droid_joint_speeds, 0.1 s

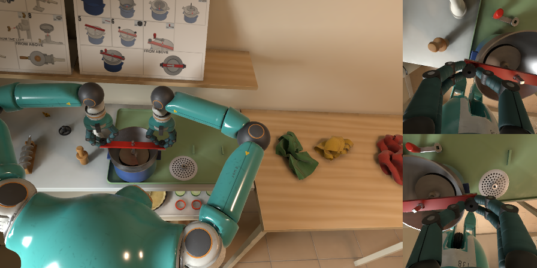R joints 107 44 -78 101 -77 87 -21, 421 -34 173, -1 0 -100, 18 -98 0, 15, tips 0 -16 145, 12 16 146, -12 17 147. L joints 90 66 -60 122 -80 96 9, 374 169 172, 0 0 -100, 39 -92 0, 17, tips 0 18 145, 12 -15 147, -12 -16 146. Torso joints 475. Base. Camera -162 -180 1033, 61 1 -79, 18 -98 13

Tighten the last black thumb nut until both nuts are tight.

[0.13, -0.01, -0.22, -0.07, 0.12, -0.12, 2.13, 0.99, 0.000, 0.000, 0.000, 0.000, 0.000, 0.000, 0.000, 0.000, 0.000, -0.12, -0.05, 0.12, -0.01, -0.04, 0.08, -2.09, 0.99, 0.000, 0.000, 0.000, 0.000, 0.000, 0.000, 0.000, 0.000, 0.000, 0.004, 0.000, 0.000, 0.00]
